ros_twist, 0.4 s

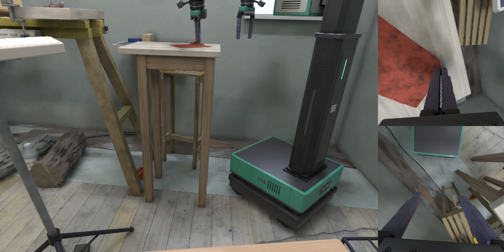R 327 53 836, 0 0 -100, 0 100 0, 80. L 390 309 822, 13 -20 -97, 52 -82 24, 2. Camera -558 1123 923, 71 -58 -40, -62 -78 2

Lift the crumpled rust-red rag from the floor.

right_twist: {linear: {x: 0.000, y: 0.000, z: 0.000}, angular: {x: 0.00, y: 0.00, z: 0.00}}
right_gripper: {position: 0.080}
left_twist: {linear: {x: 0.004, y: -0.004, z: -0.001}, angular: {x: -0.02, y: -0.01, z: 0.00}}
left_gripper: {position: 0.003}
